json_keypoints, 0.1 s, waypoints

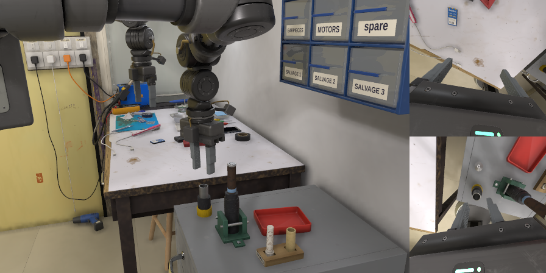R 506 -71 136, 3 1 -100, 19 -98 0, 40. L 541 344 238, 0 0 -100, 0 -100 0, 110. Base. Camera 72 -749 460, 52 80 -29, 83 -55 -3
{"right": {"points": [502.6, -72.1, 255.5, 500.2, -41.3, 135.7, 511.8, -100.6, 135.5]}, "left": {"points": [541.5, 344.2, 357.5, 541.4, 279.1, 237.6, 541.4, 409.1, 237.5]}, "base": [0.0, 0.0, 0.000]}

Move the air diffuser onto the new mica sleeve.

{"right": {"points": [500.4, -101.6, 325.0, 504.8, -72.4, 205.6, 518.5, -125.0, 205.6]}, "left": {"points": [541.4, 344.3, 357.7, 541.4, 279.2, 237.7, 541.4, 409.2, 237.7]}, "base": [0.4, 0.0, 0.000]}
